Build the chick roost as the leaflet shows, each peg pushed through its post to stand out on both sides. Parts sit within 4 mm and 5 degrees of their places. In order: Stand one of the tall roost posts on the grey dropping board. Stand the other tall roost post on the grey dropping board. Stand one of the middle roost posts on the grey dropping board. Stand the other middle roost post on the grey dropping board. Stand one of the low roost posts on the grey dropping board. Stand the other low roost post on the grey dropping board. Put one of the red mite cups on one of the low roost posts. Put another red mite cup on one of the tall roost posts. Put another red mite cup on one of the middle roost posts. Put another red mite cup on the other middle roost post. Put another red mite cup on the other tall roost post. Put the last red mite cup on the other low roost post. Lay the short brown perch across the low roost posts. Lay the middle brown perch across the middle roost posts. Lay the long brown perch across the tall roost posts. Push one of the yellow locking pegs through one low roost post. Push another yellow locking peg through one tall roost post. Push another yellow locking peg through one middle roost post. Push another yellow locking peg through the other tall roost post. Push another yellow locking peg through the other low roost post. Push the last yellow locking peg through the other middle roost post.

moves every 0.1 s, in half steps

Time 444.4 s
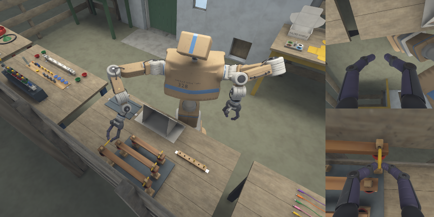C552 R398768404453557433417499556005t500488646i500510646e404706498 L595747429503600497425505566020t500519646i500482647e641666454

hold
hold
R503498500
R501500499
R501502496
R501500496
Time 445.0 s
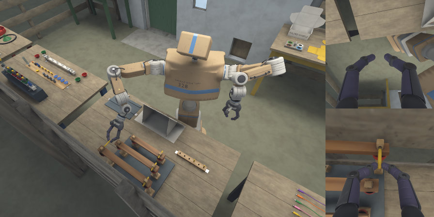C552 R397769403453557433418499557005t500488646i500510646e405706497 L595747429503600497425505566020t500519646i500482647e642666454

R500500497
R498498496
R497498494
R497496494
R498496496
